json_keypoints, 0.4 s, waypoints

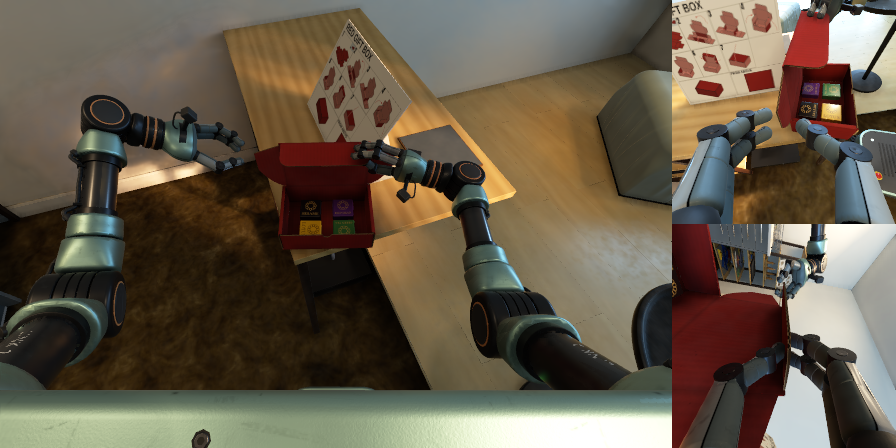R 623 -50 1036, 27 96 8, -23 -1 97, 0, tips 0 -5 144, 12 10 146, -12 7 146. L 629 225 1037, 27 -77 -57, -96 -20 -18, 25, tips 0 22 146, 12 -21 147, -12 -21 147. Base. Head 0 57. Camera 123 1 1531, 54 0 -84, 0 -100 0
{"right": {"points": [590.1, -165.5, 1026.9, 625.1, -50.3, 1026.4, 620.6, -50.6, 1045.9], "thumb": [0.0, -5.2, 144.1], "index": [11.5, 9.5, 146.4], "middle": [-11.5, 7.1, 145.8]}, "left": {"points": [596.5, 317.5, 1106.1, 607.2, 220.2, 1033.1, 651.0, 229.5, 1041.3], "thumb": [0.0, 21.7, 145.5], "index": [11.5, -20.9, 146.7], "middle": [-11.5, -20.7, 146.6]}, "base": [0.0, 0.0, 0.000], "head": [0.000, 0.999]}

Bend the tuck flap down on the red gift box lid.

{"right": {"points": [600.5, -165.7, 1001.4, 634.4, -50.8, 1013.4, 623.6, -51.1, 1030.2], "thumb": [0.0, 23.9, 124.8], "index": [11.5, -20.3, 129.7], "middle": [-11.5, -16.3, 132.6]}, "left": {"points": [596.3, 317.9, 1105.8, 606.6, 220.5, 1032.7, 651.0, 229.9, 1041.0], "thumb": [0.0, 22.0, 145.6], "index": [11.5, -21.2, 146.8], "middle": [-11.5, -21.1, 146.7]}, "base": [-0.1, 0.1, -0.001], "head": [-0.001, 0.999]}
